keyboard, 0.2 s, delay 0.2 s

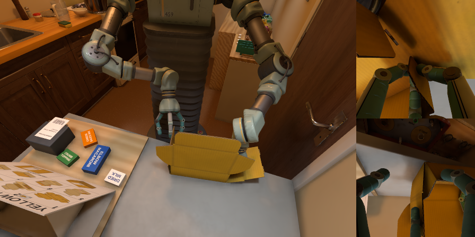R -17 577 472, 7 76 -65, 89 -34 -31, 93, tips 0 -56 147, 47 27 147, -47 27 147. L 212 621 323, -2 100 -3, 98 1 -22, 0, tips 0 9 143, 5 -4 143, -5 -4 142. Base. Camera 649, 2 72 70, 100 -3 0

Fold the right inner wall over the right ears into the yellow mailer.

R> d10 r1 s2 k1 e8 z4 thumb 0 -15 1 index 21 13 1 middle -22 13 1 L> z12
